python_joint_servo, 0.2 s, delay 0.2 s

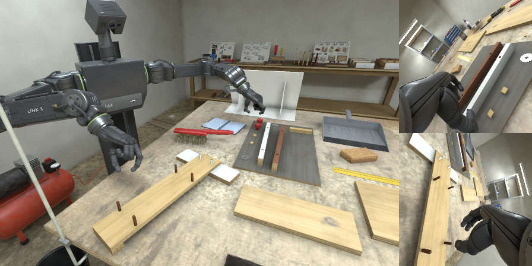R joints 86 48 -79 101 67 -58 -9, 608 -159 153, 39 -24 -89, 53 85 0, 27, tips 12 20 104, 20 59 105, 6 59 105, -8 34 56, -18 33 50. L joints 82 80 -79 103 56 -63 42, 541 457 128, 7 14 -99, -97 -24 -10, 27, tips 13 -12 91, 13 -66 91, 5 -37 62, -8 -34 56, -18 -32 50. Torso joints 599. Base. Camera 1089 -268 476, -72 53 -45, 61 79 -3
right.servo_j([1.497, 0.830, -1.383, 1.761, 1.168, -1.015, -0.161])
right.gripper.move(0.027)
right.move_thumb(0.012, 0.020, 0.104)
right.move_index(0.020, 0.059, 0.105)
right.move_middle(0.006, 0.059, 0.105)
right.move_ring(-0.008, 0.034, 0.056)
right.move_little(-0.018, 0.033, 0.050)
left.servo_j([1.426, 1.400, -1.385, 1.805, 0.982, -1.101, 0.739])
left.gripper.move(0.027)
left.move_thumb(0.013, -0.012, 0.091)
left.move_index(0.013, -0.066, 0.091)
left.move_middle(0.005, -0.037, 0.062)
left.move_ring(-0.008, -0.034, 0.056)
left.move_little(-0.018, -0.032, 0.050)
torso.move(0.599)
base.move(0.000, 0.000, 0.000)

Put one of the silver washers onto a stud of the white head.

right.servo_j([1.497, 0.830, -1.384, 1.760, 1.168, -1.015, -0.162])
right.move_thumb(0.013, 0.020, 0.104)
right.move_ring(-0.008, 0.034, 0.055)
left.servo_j([1.411, 1.406, -1.334, 1.447, 1.108, -1.083, 0.636])
